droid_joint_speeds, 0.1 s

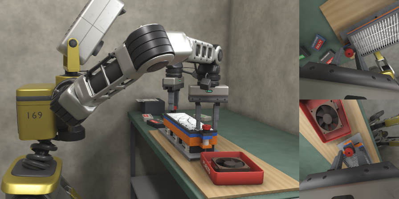R joints 134 44 -124 99 -60 85 150, 438 -225 984, 0 0 -100, -96 27 0, 38. L joints 105 28 -84 95 105 -101 -150, 431 90 983, 0 0 -100, -62 -78 0, 38. Torso joints 302. Base. Camera 89 -1013 1195, 21 96 -16, 98 -21 1

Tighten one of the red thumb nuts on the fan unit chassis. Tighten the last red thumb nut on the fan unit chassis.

[-0.16, 0.07, 0.26, -0.01, -0.11, 0.15, -2.08, 0.66, 0.17, 0.01, -0.19, 0.00, 0.12, 0.12, 2.11, 0.65, -0.007, 0.000, 0.000, 0.00]
